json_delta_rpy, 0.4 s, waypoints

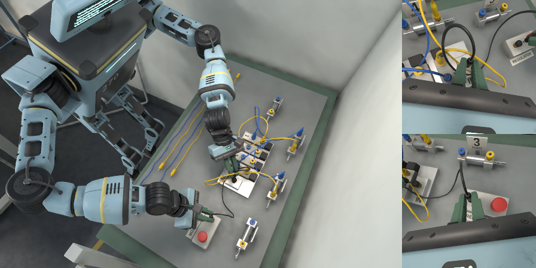R 678 -290 99, 61 28 -74, 42 -91 0, 11. L 683 -115 99, 55 -39 -74, -57 -82 1, 11. Base. Camera 764 -467 939, -27 44 -86, 87 49 -1

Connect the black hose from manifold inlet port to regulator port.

{"right": {"position": {"x": 3.0, "y": 0.2, "z": -15.0}, "rotation": {"roll": 0.0, "pitch": -0.2, "yaw": 0.0}, "grip": 0.00}, "left": {"position": {"x": 3.3, "y": -1.7, "z": -15.0}, "rotation": {"roll": 0.1, "pitch": -0.1, "yaw": 0.0}, "grip": 0.00}, "base": {"forward": 0.1, "left": 0.0, "turn_left": 0.0}}
